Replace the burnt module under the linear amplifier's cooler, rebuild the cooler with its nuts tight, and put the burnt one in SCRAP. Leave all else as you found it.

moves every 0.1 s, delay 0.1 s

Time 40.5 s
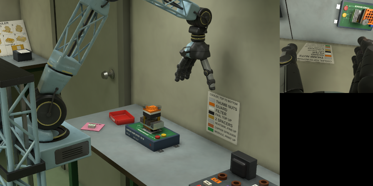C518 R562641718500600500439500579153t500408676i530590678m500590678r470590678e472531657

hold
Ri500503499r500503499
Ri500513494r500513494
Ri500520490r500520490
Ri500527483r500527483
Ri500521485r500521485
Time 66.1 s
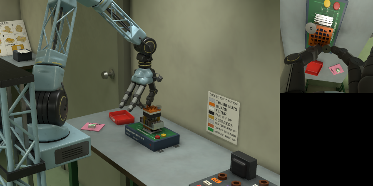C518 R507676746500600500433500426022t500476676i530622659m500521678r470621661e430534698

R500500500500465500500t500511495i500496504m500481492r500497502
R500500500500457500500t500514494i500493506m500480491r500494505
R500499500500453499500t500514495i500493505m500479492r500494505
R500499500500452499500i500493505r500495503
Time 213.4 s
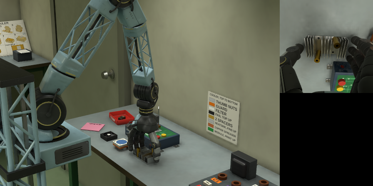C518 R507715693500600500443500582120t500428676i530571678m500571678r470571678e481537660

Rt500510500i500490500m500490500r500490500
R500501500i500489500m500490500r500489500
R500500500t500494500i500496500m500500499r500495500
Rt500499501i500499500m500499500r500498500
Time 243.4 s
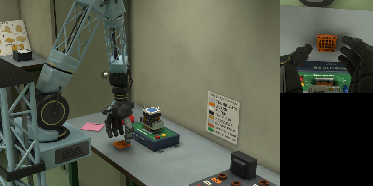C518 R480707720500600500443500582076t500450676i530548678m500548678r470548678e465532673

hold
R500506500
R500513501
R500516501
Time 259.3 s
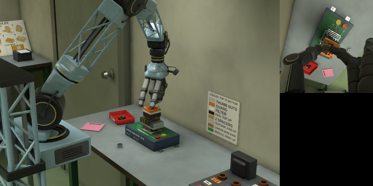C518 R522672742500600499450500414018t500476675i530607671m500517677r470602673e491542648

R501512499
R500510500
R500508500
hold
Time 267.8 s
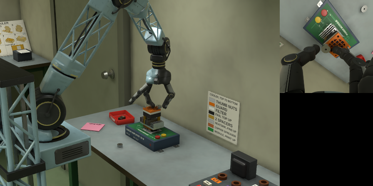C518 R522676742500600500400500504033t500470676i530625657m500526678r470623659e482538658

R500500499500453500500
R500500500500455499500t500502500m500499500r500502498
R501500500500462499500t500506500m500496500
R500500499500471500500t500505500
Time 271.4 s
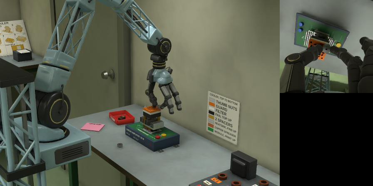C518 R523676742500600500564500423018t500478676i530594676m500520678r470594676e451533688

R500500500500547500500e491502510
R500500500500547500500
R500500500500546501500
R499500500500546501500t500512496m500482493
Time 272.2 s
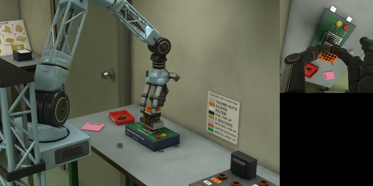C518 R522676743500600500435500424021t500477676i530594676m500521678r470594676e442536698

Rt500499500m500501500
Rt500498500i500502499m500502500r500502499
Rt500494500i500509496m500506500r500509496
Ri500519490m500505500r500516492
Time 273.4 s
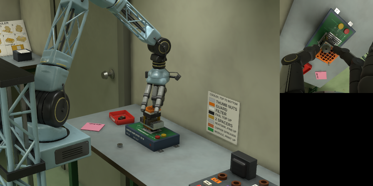C518 R522676742500600500481500402033t500470676i530619662m500527678r470624657e447534693

R500500500501455500500r500502498
R501500500501455500500i500505496r500503497
R501499500500455500500r500503497
R500500500500455500500r500505496
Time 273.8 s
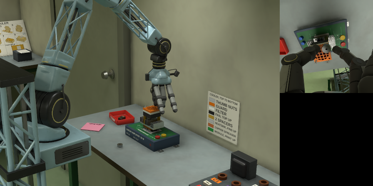C518 R523676742500600500549500413033t500470676i530624658m500527678r470621661e451533688

R500500500500455500500r500505496
R500500499500455500500i500502498
R500500500500454500500
R500500500500454500500
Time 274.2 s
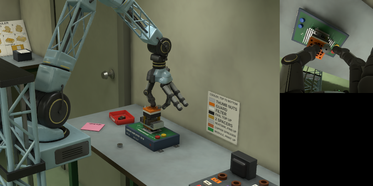C518 R523676742500600500593500464033t500470676i530623659m500527678r470624657e456533683

R500499500500455500500
R500499500500455500500
R500500500500455500500
R500500500500455500500
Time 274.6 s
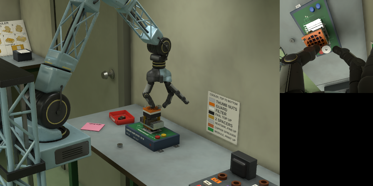C518 R523676742500600500597500524033t500470676i530623659m500527678r470625657e459532680

R500500500500455500500
R500500500500455500500
R500500500500455500500
R500500500500455500500
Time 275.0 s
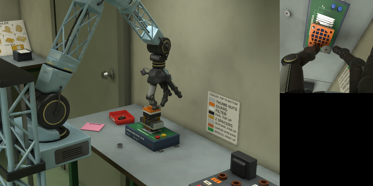C518 R523676743500600500552500585033t500470676i530623659m500527678r470625657e465533674

R500500499500455500500e515503486
R500500499500455500500
R500500499500455500500
R499500501500455500500
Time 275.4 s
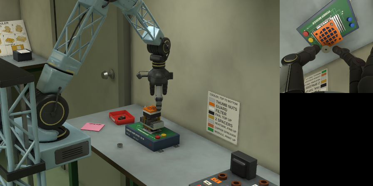C518 R523676742500600500486500599033t500470676i530623659m500527678r470625657e471534668

R499500500500455500500
R500500500500454500500
R500500500500453500500
R500500500499453500500
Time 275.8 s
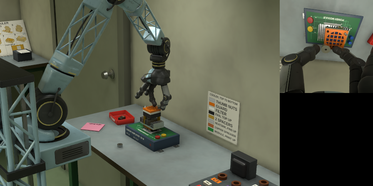C518 R522676743500600500425500566033t500470676i530623659m500527678r470625657e476535663

R500500499499453500500
R500500500500453500500
R500501500500453500500
R500500499500453500500
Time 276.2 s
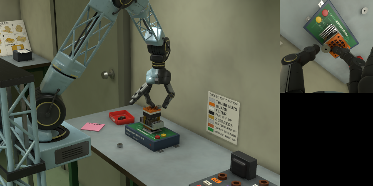C518 R522676742500600500400500509033t500470676i530623659m500527678r470625657e481537659

R500500499500452500500
R500500500500454500500t500503500i500502498m500498500
R500501500500462500500t500506500m500495500
R500501500500471500500t500506500m500495500
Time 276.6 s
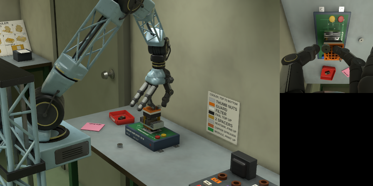C518 R523676742500600500419500441033t500471676i530623659m500527678r470625657e488541653

R500500500500484500500t500506500m500495500
R500500500500497500500t500506500m500495500
R499500500500511500500t500503499m500497499
R499499500500524500500t500509496i500500499m500487495r500497503
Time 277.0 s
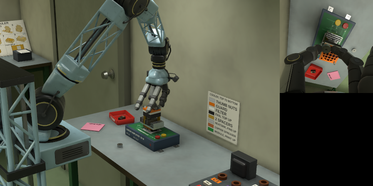C518 R523677742500600500436500423021t500477677i530622660m500521679r470625657e490542651

R499499500500536500500t500515493i500497503m500477490r500493506
R500499500500544500500t500520491i500494505m500472487r500493506
R500499500500547500500t500519492i500493505m500473488r500492506
R499499500501547500500t500519492i500492506r500492506
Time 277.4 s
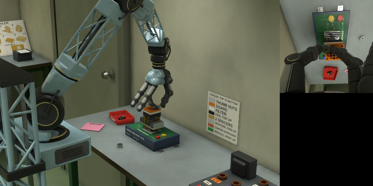C518 R523677742500600500408500461018t500478676i530618663m500519677r470619662e486540655

R499498500501547500500i500494504m500473488r500492506
R499498500500547500500i500494504r500492505
R500499501500547500500r500492505
R500499500500547500500i500495503r500493504
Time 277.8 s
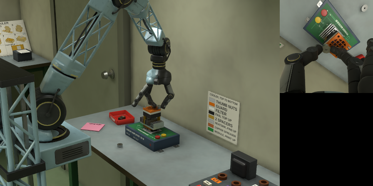C518 R523677742500600500405500531018t500478676i530609669m500519677r470610669e479536661

R499498500500546500500r500492504
R500499501500546500500
R500499501500547500500i500497502r500494503
R500498501500547500500i500497502r500494503
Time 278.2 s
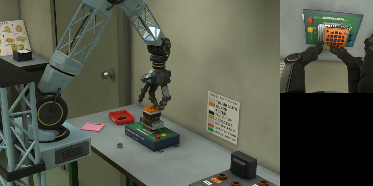C518 R523677742500600500457500590018t500478675i530604672m500519677r470600674e471534668

R500499501500547500500
R500499501500547500500i500500499r500497501
R500498501500547500500
R500499501500547500500i500499500
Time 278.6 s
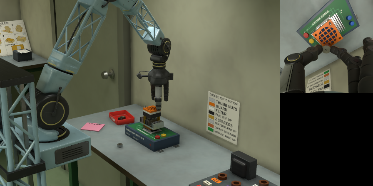C518 R523677742500600500518500598018t500478676i530602674m500519677r470595676e467533672

R500499500500546500500i500495502
R500499500500545500500
R500499501500545500500i500495502
R500499501500545500500
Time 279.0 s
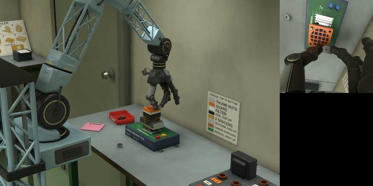C518 R523677742500600500583500556018t500478675i530598675m500519677r470594676e461533678

R500499500500545500500
R500499500500545500500
R500499500500545500500
R500499500500545500500
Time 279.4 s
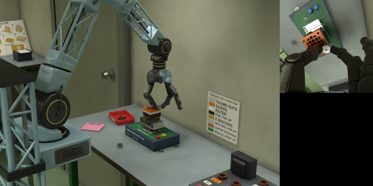C518 R523677742500600500600500491018t500478675i530596676m500519677r470594676e457533683

R500499500500545500500
R500499500500545500500
R500499500500546500500
R500499500500547500500
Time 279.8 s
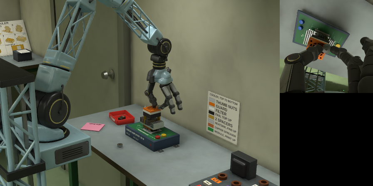C518 R523677742500600500577500436018t500478675i530596676m500519678r470594676e453533686

R500499500500547500500
R500499500500547500500
R500499500500547500500
R500499500500547500500
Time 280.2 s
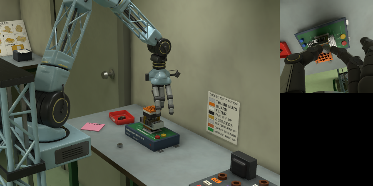C518 R523677742500600500507500400018t500478675i530596676m500519678r470594676e447534693

R500499500500547500500t500511496m500484494e490503511
R499499500500547501500t500501500m500498500
R500499500500542501500t500499500m500501500
R500500500499525500500
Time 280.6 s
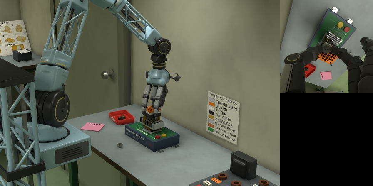C518 R523677742500600500447500415020t500478676i530596676m500520678r470594676e444535697

Rt500500499m500500499
R500500499500501500500t500499499m500500499
R500500499t500496500m500503500
Rt500494500i500514493m500505500r500514492
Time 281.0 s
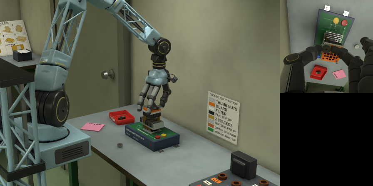C518 R523676742500600500429500430024t500475675i530596676m500522678r470594676e442536699

Ri500520488r500520489
R500500500500497500500t500498500i500519488r500520488
R500500500500487500500i500515489r500514491
R500500500500475500500i500510492r500511491
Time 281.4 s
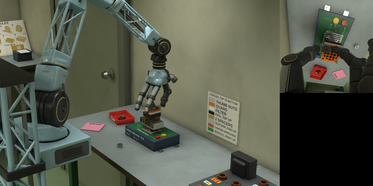C518 R523677742500600500432500427033t500471676i530615664m500527678r470614665e442536698

R500499499500464500500i500507495r500508494
R501499499500456499500
R500499500501453500500
R500500500500454500500r500501499
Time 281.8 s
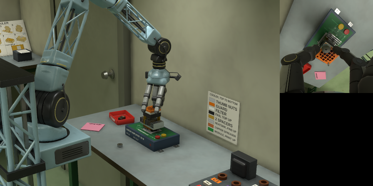C518 R523676742500600500483500401033t500471676i530624657m500527678r470624657e447534693

R501500500500455500500
R500499500500455500500
R500499500500455500500
R500500500501455500500
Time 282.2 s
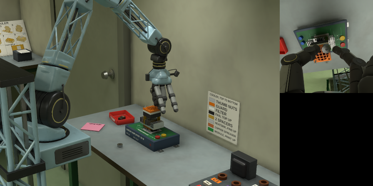C518 R523676742500600499550500414033t500471676i530624657m500527678r470625657e452533688

R500500500501455500500
R500500499500455500500
R500500500500455500500
R500500500500455500500
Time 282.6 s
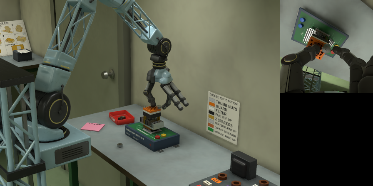C518 R523676742500600500591500458033t500471676i530624657m500527678r470625657e455533684

R500499500500455500500
R500499500500454500500
R500500500500454500500
R500500500500455500500
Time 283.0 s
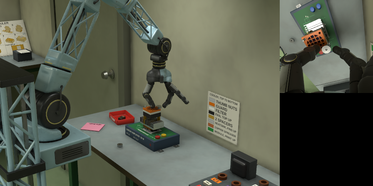C518 R523676743500600500597500526033t500471676i530624657m500527678r470625657e460532680

R500500500500455500500
R500500500500455500500
R500500499500455500500
R500500499500455500500
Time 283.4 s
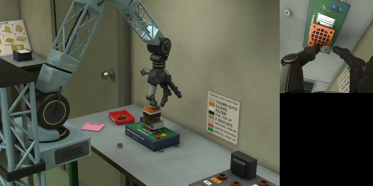C518 R523677743500600500550500586033t500471676i530624657m500527678r470625657e465533674

R500500500500455500500
R500500500500455500500
R500500500500455500500e514503486
R500499499500455500500
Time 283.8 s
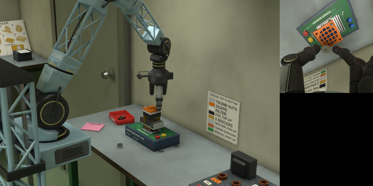C518 R523677743500600500484500599033t500471676i530624657m500527678r470625657e471534669

R500499499500455500500
R500500500500454500500
R500501500500453500500
R500500500500453500500
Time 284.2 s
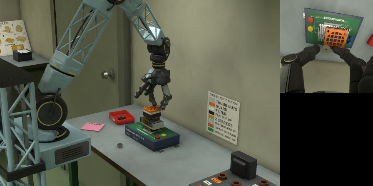C518 R522676742500600500430500571033t500471676i530624657m500527678r470625657e475535665

R499499500500453500500
R499500500500453500500
R500501500500453500500
R501500499500453500500
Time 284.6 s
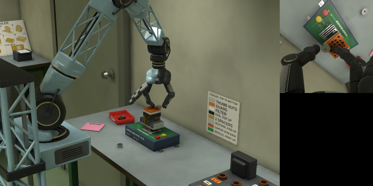C518 R522676742500600500400500498033t500471676i530624657m500527678r470625657e483538658

R500500499500453500500
R500500500500454500500t500502500m500499500
R500501500500462500500t500505500m500495500
R500501500500472500500t500508500m500492500
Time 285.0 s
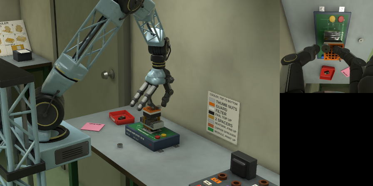C518 R523676742500600500420500439033t500471676i530624657m500527678r470625657e488541653

R500500500500485500500t500504500m500496500
R500500500500499500500t500505500m500496500
R500500500500513500500t500501500m500499500
R499500500500525500500t500508497i500497502m500487495r500496504
